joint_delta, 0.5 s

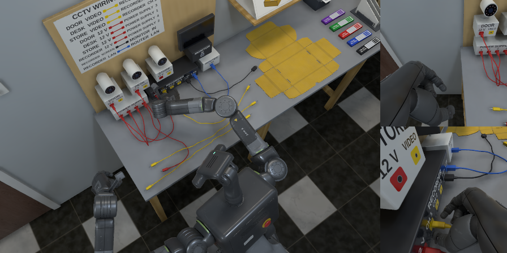R joints 125 8 -116 63 -113 94 -8, 752 -165 844, 69 -9 -72, -22 -97 -9, 14, tips 14 26 124, 15 68 125, 6 43 73, -10 40 66, -22 39 59. L joints 154 75 -87 112 -78 87 -115, 465 297 1055, 11 -46 -88, -97 -24 0, 17, tips 15 -25 124, 15 -70 125, 6 -43 74, -10 -40 66, -21 -39 59. Torso joints 98. Base. Camera -38 299 2246, 36 -27 -89, -65 -76 -3

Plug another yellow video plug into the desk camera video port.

R565559524695522565571502t501499500i500501500m500500500r500500500l500500500 L500500500500500500500499t500500500i500500500m500500500r500500500l500500500 B500500500
